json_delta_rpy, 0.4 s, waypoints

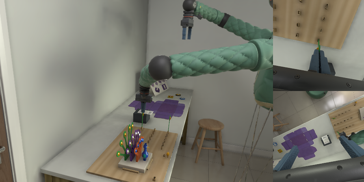R 633 -110 663, 0 0 -100, 0 100 0, 110. L 838 98 155, 2 1 -100, 98 20 2, 2. Camera 198 1366 688, 46 -84 -26, -87 -49 3

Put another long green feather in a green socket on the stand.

{"right": {"position": {"x": 0.0, "y": 0.0, "z": 0.1}, "rotation": {"roll": 0.0, "pitch": -0.1, "yaw": 0.0}}, "left": {"position": {"x": -3.1, "y": 9.4, "z": 41.7}, "rotation": {"roll": 0.8, "pitch": 0.0, "yaw": 0.0}, "grip": 0.00}}
